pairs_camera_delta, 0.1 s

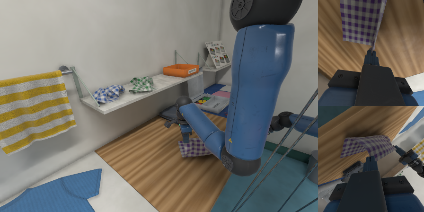R 422 162 794, -77 45 46, -56 -13 -82, 2. L 141 180 789, 13 85 51, 5 51 -86, 2. Base. Camera 1408, -6 -91 -41

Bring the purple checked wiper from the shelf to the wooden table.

R: position x=+0 y=-2 z=+8 rotation rx=-1.8 ry=+0.9 rz=-0.5 grip=-2 | L: position x=+0 y=-2 z=+7 rotation rx=-0.9 ry=-0.1 rz=-0.3 grip=-2 | base forward=+0 left=+0 turn_left=+0.0
